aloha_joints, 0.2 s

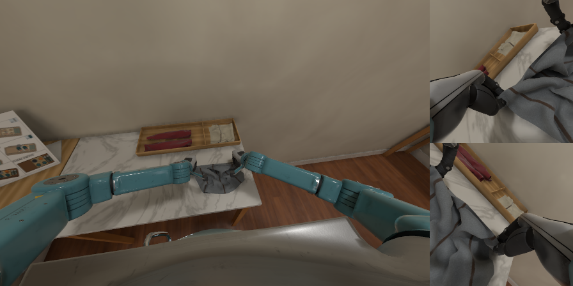R joints 27 35 -62 96 8 -56 58, 437 -161 890, 0 0 -100, 99 11 0, 0, tips 14 40 125, 21 50 126, 5 49 125. L joints 50 22 -95 89 10 -62 86, 434 55 888, 0 -1 -100, -99 11 0, 0, tips 12 -50 119, 22 -51 124, 5 -56 126. Torso joints 485. Base. Camera 97 -10 1535, 60 -8 -79, -13 -99 0
[0.873, 0.379, -1.656, 1.546, 0.183, -1.090, 1.495, 0.00, 0.012, -0.050, 0.119, 0.022, -0.051, 0.124, 0.005, -0.056, 0.126, 0.469, 0.606, -1.077, 1.675, 0.137, -0.984, 1.013, 0.00, 0.014, 0.040, 0.125, 0.021, 0.050, 0.126, 0.005, 0.049, 0.125, 0.485, 0.000, 0.000, 0.000]

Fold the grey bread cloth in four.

[0.854, 0.433, -1.650, 1.614, 0.158, -1.131, 1.534, 0.00, 0.019, -0.070, 0.109, 0.020, -0.034, 0.115, 0.005, -0.043, 0.119, 0.439, 0.585, -1.071, 1.709, 0.083, -1.041, 1.062, 0.00, 0.020, 0.077, 0.106, 0.018, 0.026, 0.113, 0.005, 0.037, 0.119, 0.485, 0.000, 0.000, 0.000]
